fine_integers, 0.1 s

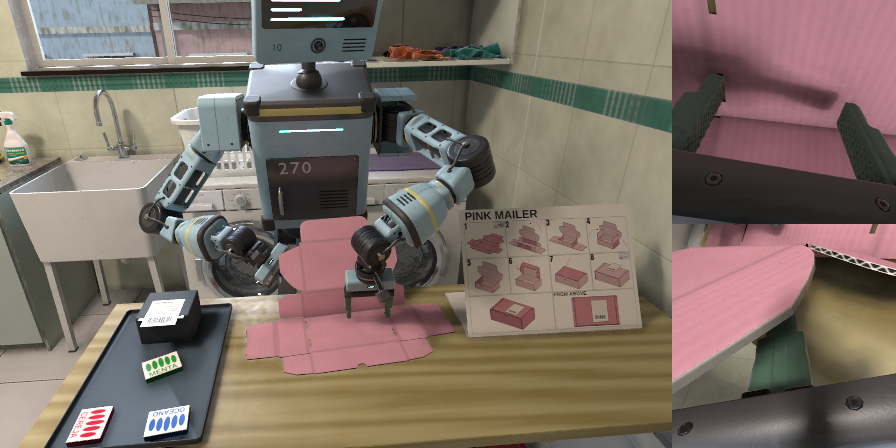R 322 -39 831, 33 80 -50, 57 -59 -57, 0. L 421 119 808, -20 1 -98, -1 -100 -1, 86. Base. Camera 1301 -11 1440, -91 6 -40, 7 100 -2
32201,-3911,83058,-21246,-4926,-7357,0,42067,11893,80827,-31183,154,3191,8596,0,0,0

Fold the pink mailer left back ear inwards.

31616,-5519,82506,-20966,-7247,-6765,0,41673,12254,80033,-31263,160,2816,8596,-5,8,1
